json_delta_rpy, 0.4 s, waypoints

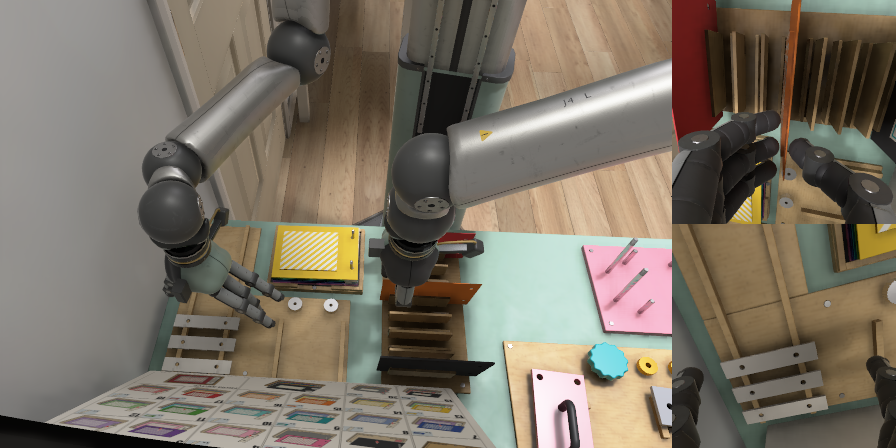R 504 -295 71, 0 0 -100, -3 100 0, 126, tips 0 -75 145, 23 103 129, 0 74 147, -23 102 129. L 417 -10 117, -16 -3 -99, 97 20 -16, 7, tips 0 13 145, 23 -12 147, 0 -12 146, -23 -12 147. Base. Camera 793 0 783, -55 -17 -82, -26 96 -2

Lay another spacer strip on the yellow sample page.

{"right": {"position": {"x": 18.5, "y": -18.6, "z": -22.4}, "rotation": {"roll": 0.7, "pitch": -0.2, "yaw": 9.9}, "thumb": {"thumb_x": 0.0, "thumb_y": 0.6, "thumb_z": 0.4}, "index": {"index_x": 0.0, "index_y": -0.4, "index_z": 0.0}, "middle": {"middle_x": 0.0, "middle_y": -0.2, "middle_z": 0.1}, "ring": {"ring_x": 0.0, "ring_y": 0.1, "ring_z": 0.1}}, "left": {"position": {"x": 0.0, "y": -0.4, "z": 0.0}, "thumb": {"thumb_x": 0.0, "thumb_y": 0.2, "thumb_z": 0.3}, "index": {"index_x": 0.0, "index_y": -0.1, "index_z": 0.2}, "middle": {"middle_x": 0.0, "middle_y": -0.3, "middle_z": 0.1}, "ring": {"ring_x": 0.0, "ring_y": 0.1, "ring_z": 0.0}}, "base": {"forward": -0.1, "left": -0.1, "turn_left": 0.0}}
